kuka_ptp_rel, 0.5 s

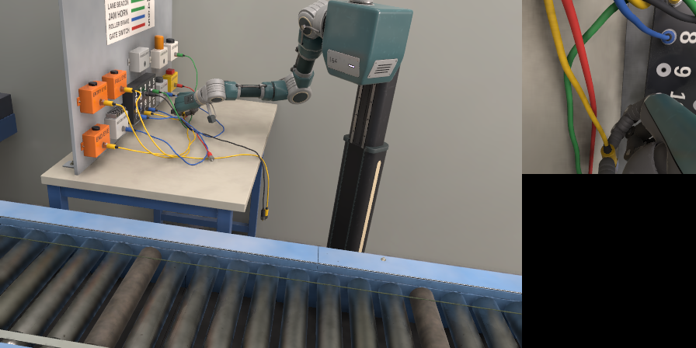R joints -23 28 27 102 -17 -57 2, 309 -607 872, -29 -70 -65, 93 -37 -1, 2, tips 18 35 107, 18 60 109, 7 43 64, -10 41 58, -21 41 52. Torso joints 804. Base. Camera 1139 989 1486, -56 -71 -43, -81 58 9

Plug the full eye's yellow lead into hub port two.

PTP_REL {A1 -0.49, A2 0.56, A3 0.44, A4 1.35, A5 0.96, A6 -1.17, A7 -0.46}
GRIP(0.6)
SET_thumb({thumb_x -0.2, thumb_y -0.1, thumb_z -0.9})
SET_middle({middle_x 0.0, middle_y 1.0, middle_z -0.9})
SET_ring({ring_x 0.3, ring_y 0.8, ring_z -1.0})
SET_little({little_x -0.5, little_y 1.0, little_z -0.8})
